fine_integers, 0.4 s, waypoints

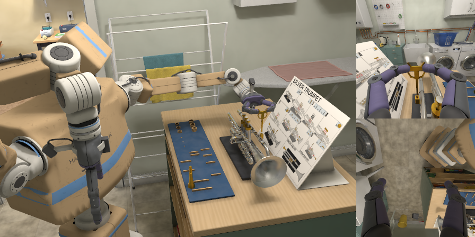R 297 -259 319, 0 0 -100, -57 82 0, 126, tips 0 -74 146, 0 74 147. L 504 438 229, 56 -83 0, -83 -56 0, 23, tips 0 22 130, 0 -19 130. Base. Camera 728 -716 784, -40 80 -44, 91 42 -6
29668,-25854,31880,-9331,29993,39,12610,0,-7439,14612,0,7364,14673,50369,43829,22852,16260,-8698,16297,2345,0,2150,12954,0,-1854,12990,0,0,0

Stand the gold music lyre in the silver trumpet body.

29660,-25855,31875,-9329,29989,55,12610,0,-7436,14613,0,7360,14675,50291,44014,22273,16258,-8697,16297,896,0,1911,12856,0,-1429,12820,-2,1,2
